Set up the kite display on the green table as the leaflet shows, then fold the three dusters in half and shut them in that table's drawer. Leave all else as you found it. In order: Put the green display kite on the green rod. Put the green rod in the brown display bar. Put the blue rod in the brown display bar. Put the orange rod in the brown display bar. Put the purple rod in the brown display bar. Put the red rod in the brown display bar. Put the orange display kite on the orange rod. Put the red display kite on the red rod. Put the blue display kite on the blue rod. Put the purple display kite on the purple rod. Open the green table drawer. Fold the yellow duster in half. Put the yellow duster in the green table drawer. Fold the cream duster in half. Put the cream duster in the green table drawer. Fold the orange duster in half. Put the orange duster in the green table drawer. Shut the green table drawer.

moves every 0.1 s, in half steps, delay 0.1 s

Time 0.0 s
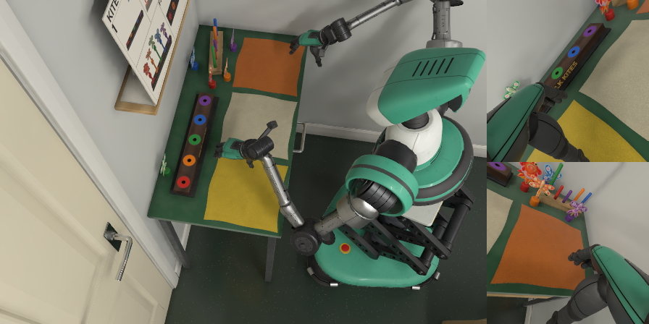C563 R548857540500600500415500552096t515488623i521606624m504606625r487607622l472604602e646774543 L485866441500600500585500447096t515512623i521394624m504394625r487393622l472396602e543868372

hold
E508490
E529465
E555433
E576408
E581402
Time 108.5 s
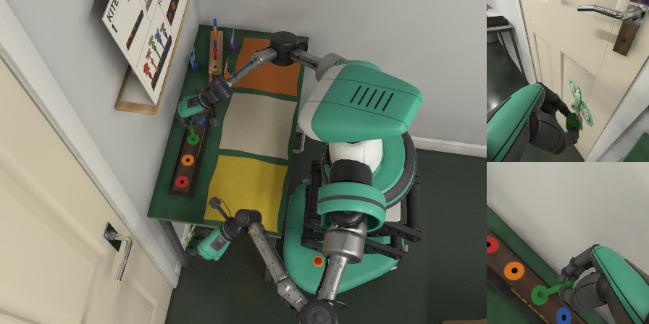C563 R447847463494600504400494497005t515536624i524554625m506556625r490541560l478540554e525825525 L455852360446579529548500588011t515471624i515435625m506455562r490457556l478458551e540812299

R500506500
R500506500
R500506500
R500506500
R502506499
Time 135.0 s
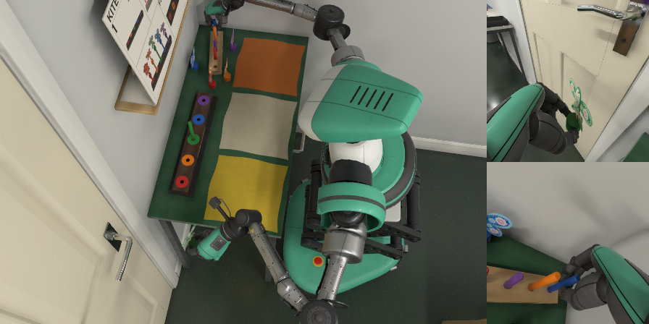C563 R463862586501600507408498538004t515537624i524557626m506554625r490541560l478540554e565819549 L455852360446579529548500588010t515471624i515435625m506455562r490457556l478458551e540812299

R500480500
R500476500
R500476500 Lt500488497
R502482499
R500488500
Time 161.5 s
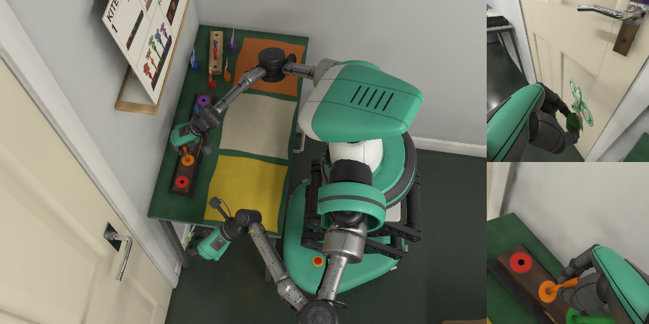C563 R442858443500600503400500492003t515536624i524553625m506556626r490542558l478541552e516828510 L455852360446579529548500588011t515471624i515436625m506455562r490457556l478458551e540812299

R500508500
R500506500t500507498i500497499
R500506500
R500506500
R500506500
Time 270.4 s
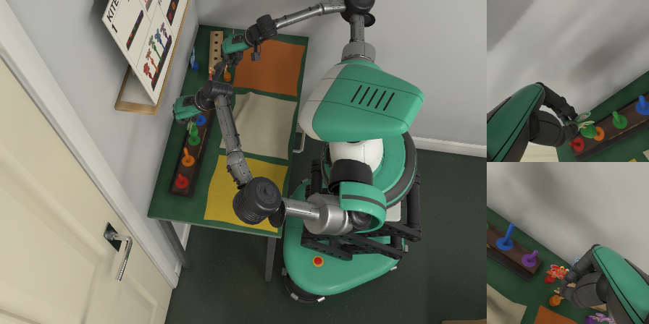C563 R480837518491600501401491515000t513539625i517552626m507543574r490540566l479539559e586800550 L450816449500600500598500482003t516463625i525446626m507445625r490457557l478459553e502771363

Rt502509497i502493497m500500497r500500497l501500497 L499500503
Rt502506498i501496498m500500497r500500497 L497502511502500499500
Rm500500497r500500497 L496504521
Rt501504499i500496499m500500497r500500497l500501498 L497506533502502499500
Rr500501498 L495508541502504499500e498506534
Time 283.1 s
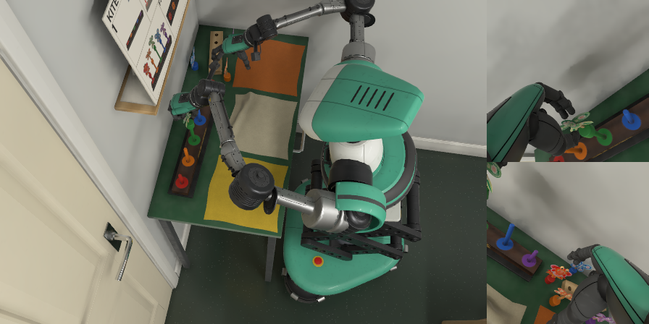C563 R480837518491600501401491515096t515487623i524606624m506606625r490540566l478539559e586800550 L445830463501600503598500479027t515474624i524433626m507433625r490459566l479461560e498779376

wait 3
R501502502502500499500t500504501i500496501m500499500 L500482500
R499504506t500513502i500490501m500493500 L502462499
R497504507503500498500t500518502i500485501m500488500 L503442498
R498506508505500497500t500515501i500487500m500488500 L505434492
R497508511t500512500i500488500m500488500 L518452468
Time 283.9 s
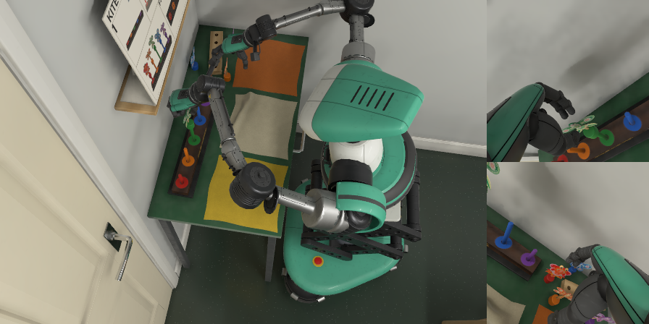C563 R480838519492600502401492515084t515499624i524596625m506599625r490540566l478539559e585801550 L445823462501600503598500479027t515474624i524433626m507433625r490459566l479461560e499777376

R496508509504500500500t500512500i500488500m500488500 L531474443498498501500e513470441
R495506508506500499500t500515500i500488500m500488500 L539488429
R496506509505500497500t500512500i500488500m500488500 L541488425497498499500
R497508511503500498500t500510500i500488500m500488500 L542492427497496499500
R497508511503500498500t500502500i500495500m500488500 L539492429497496499500
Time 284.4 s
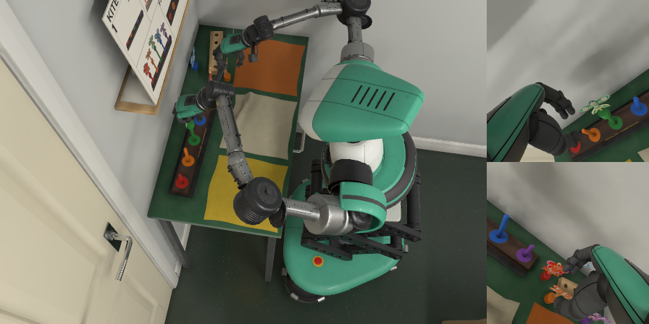C563 R479840522494600506401494514044t515520625i524576625m506580625r490540566l478539559e583804550 L453816449500600502598500480027t515474624i524433626m507433625r490459566l479461560e503771361

R496506509505502497500t500503500i500495500m500495500 L532498426
R496506509506502499500t500503500m500495500 L525504422e522504425
R496508509506500499500t500504499m500499499 L519508420e527506425
R496508509t500502500m500498500 L518510419e528512427
R496506509503500498500m500498500 L518510419
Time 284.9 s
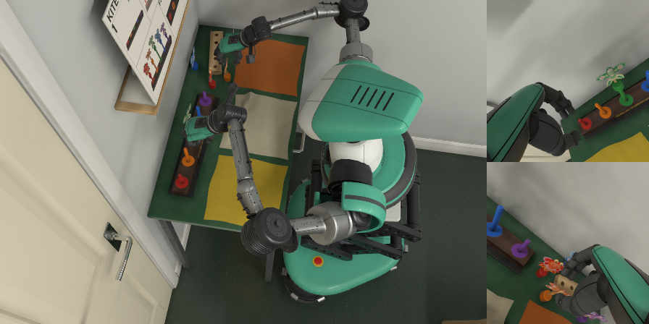C563 R478842525496599510401495515028t515526625i524568625m506569625r490540566l478539559e582807551 L461816429500600501598501481027t515474624i524433626m507433625r490459566l479461560e508771341

R496508509505500497500 L516510420
R496508509505500497500m500499500 L516510420
R497508511503500498500 L516510420
R497506511503500498500 L517510421e545530435
R496506509505500497500 L517510421e549530439
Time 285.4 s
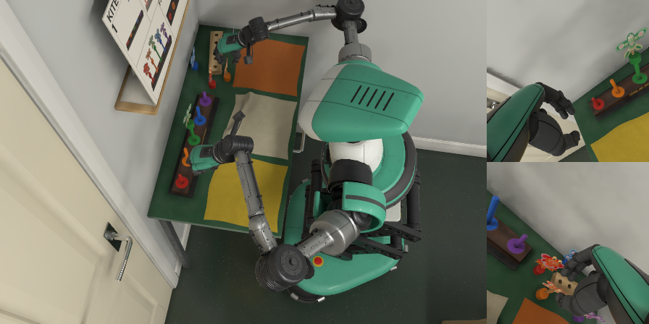C563 R477845528498599514401496514026t515526625i524568625m506567625r490540566l478539559e580810551 L465818407500600501598500481027t515474624i524433626m507433625r490459566l479461560e517778321

R496508509506500499500 L517508421
R495508510 L516510420
R496508509503500498500 L516510420
R496508509505500497500 L515512421
R497506511505500497500 L507524428
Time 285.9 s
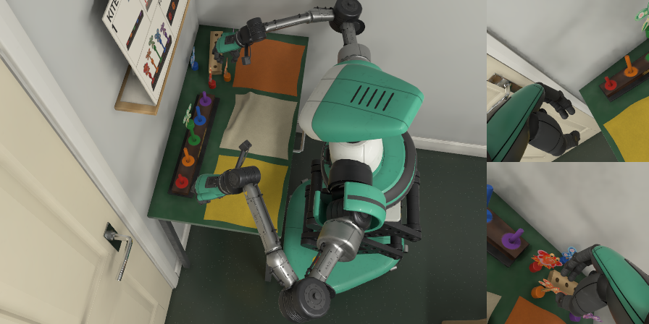C563 R476846530500599517401497514026t515526625i524568625m506567625r490540566l478539559e578813551 L469821388500600501598501481027t515474624i524433626m507433625r490459566l479461560e531790306

R497506511503502498500 L499538430
R496508509503502498500 L494546433
R496508509506500499500 L494546433
R495508510506500499500 L494546433
R496508509503500498500 L495544435
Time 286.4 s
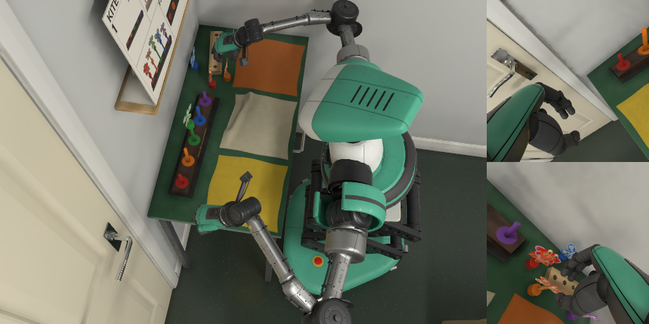C563 R475849534502598522401499515026t515526625i524568625m506567625r490540566l478539559e576816550 L470831367500600501598500481027t515474624i524433626m507433625r490459566l479461560e545804297

R498506508503500498500 L496538448
R499502506 L498526462
R498502504 L499512479
R499500503 L500504493
hold
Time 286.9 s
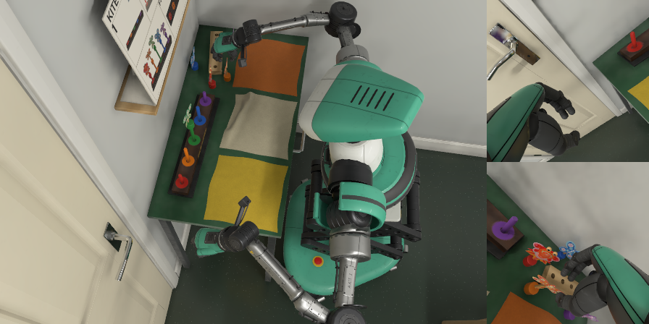C563 R474850535504597524401500515026t515526625i524568625m506567625r490540566l478539559e575818550 L469839355500600501598500481027t515474624i524433626m507433625r490459566l479461560e554811295

hold
R502504499t500504500i500497500m500497500
R500508500t500504499i500499500m500499500
R500514500t500508498i500496499m500497499r500500498l501500498
R500518500t500501500i500499500m500499500r500500501l501500500
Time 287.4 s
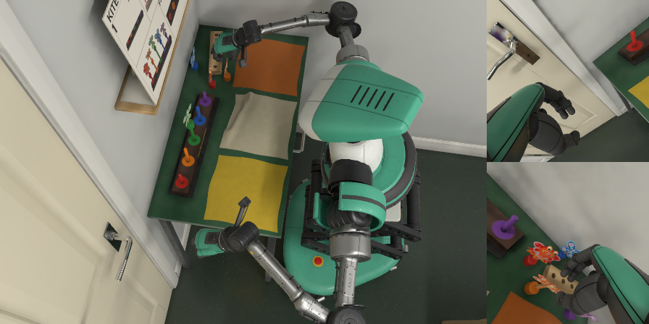C563 R474851536504597524401500515022t515529625i524566625m506565625r490540566l478539559e576817550 L469840355500600501598500481027t515474624i524433626m507433625r490459566l479461560e554811295

R500520500t500503499i500498499m500498499r500500499
R500520500t500504499i500498499m500498499r500500497l500501498
R500520500t500499500i500501500m501500500r500500501l500500501
R502522499t500502500i500499500m500499500r500501500l500500499
R502522499t500502500m500498500r500501498l500500498
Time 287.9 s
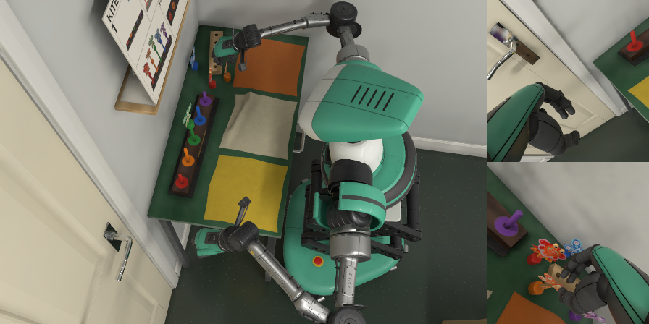C563 R474856535504597524401500515014t515534623i524563624m506563624r490540564l479540558e576818550 L469840355500600501598500481027t515474624i524433626m507433625r490459566l479461560e554811295

R500518500i500498500r500500497
R500514500t500496501i500501501m500501501r500500502l500500502
R500512500i500501501r500500502l500499503
hold
Rr500500501l500500501
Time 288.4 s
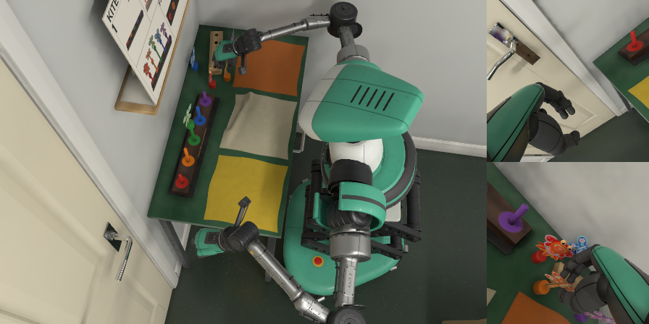C563 R474861535504597524401500515016t515532624i524564625m506563625r490540565l479539559e577818550 L469840355500600501598500481027t515474624i524433626m507433625r490459566l479461560e554811295

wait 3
R500500500t500502500i500497500m500497500
Rt500505500i500495500m500495500
Ri500495500m500495500
Rt500504500i500494500m500495500
Rt500504500i500494500m500495500
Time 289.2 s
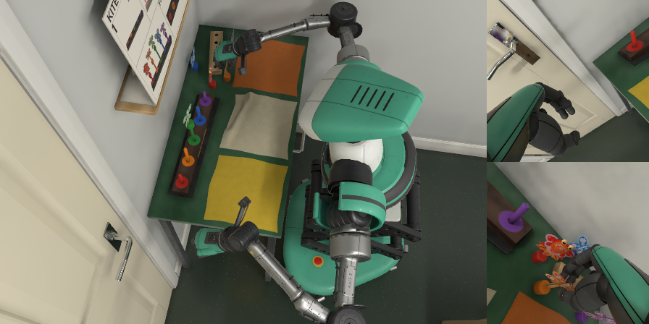C563 R474861535504597524401500515010t515534624i524559626m506559625r490540566l478539560e577818550 L469840355500600501598500481027t515474624i524433626m507433625r490459566l479461560e554811295

Rt500504500i500494500m500495500
Rt500499500i500498500m500494500
Rt500504499i499497499m500498499
Rt501509497i499496498m500498498r500500497l501500497
Ri499497498
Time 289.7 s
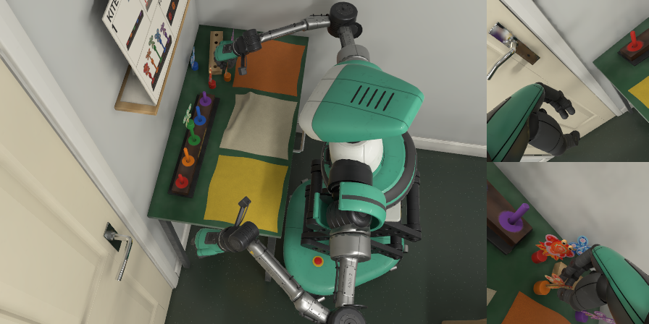C563 R474861535503597524401500515005t515534625i524554626m506554626r490540566l478539560e577818550 L469840355500600501598500481027t515474624i524433626m507433625r490459566l479461560e554811295

Rt501510497i499496498m500497498
Rm499496498r499500497l501500497
Ri499495499
Rt501508498r500500497
Rr500501497l500501498
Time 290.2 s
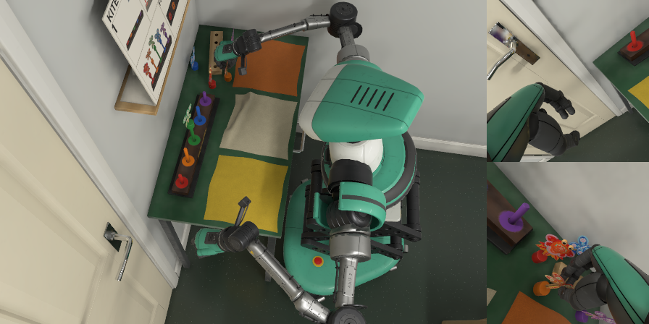C563 R474861535504597524401500515003t515537624i524555626m506555625r490540561l479539555e577818550 L469840355500600501598500482027t515474624i524433626m507433625r490459566l479461560e554811295

hold
hold
Rr500501499l500501499
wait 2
R504486500
R508468498
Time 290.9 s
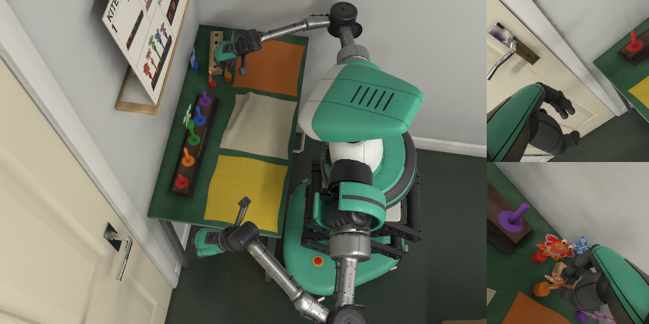C563 R474861535504597524401500515003t515537625i524555626m506555625r490542558l479541552e577818550 L469840355500600501598500482027t515474624i524433626m507433625r490459566l479461560e554811295

R512450497
R514440496
R513440487
R510448475
R503462456501500497500e467530497
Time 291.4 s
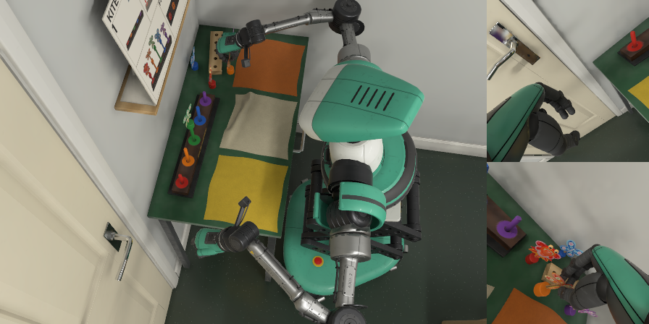C563 R477848533503597524401500515003t515537625i524555626m506555625r490542558l479541552e578814551 L469839355500600501598500482027t515474624i524433626m507433625r490459566l479461560e554811295

R499472442501502497500e448548492
R497478434
R497480434499502498500
R495476435499502498500 L500498500
R497478434501502497500
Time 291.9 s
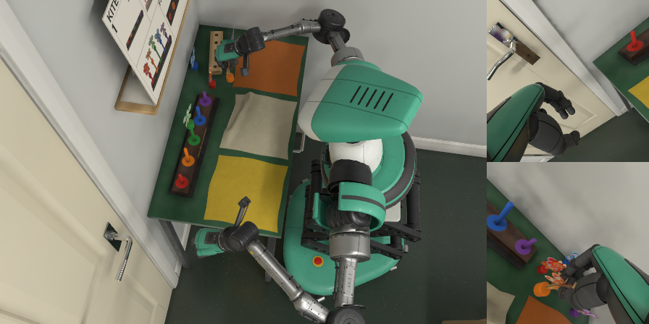C563 R477841518505597524401501516003t515537625i524555626m506555625r490542558l479541552e566824548 L469839355500600500598500482027t515474624i524433626m507433625r490459566l479461560e554811295

R497478434501502497500
R496478432501502497500e434504473
R497478434499502498500e441484477
R497478434499502498500e445472480
R495480435499502498500e445468480
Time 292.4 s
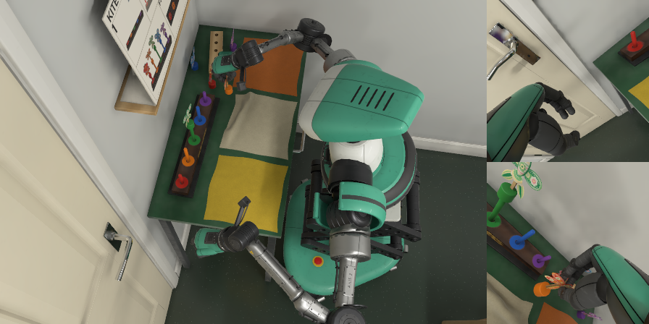C563 R476835500507597524402503518003t515537625i524555626m506555625r490542558l479541552e548827541 L469839355500600501598500481027t515474624i524433626m507433625r490459566l479461560e554811295

R493478436e448464476
R491484435e451464474
R485488434e452460471
R482492433e452458468
R482492433e456458466
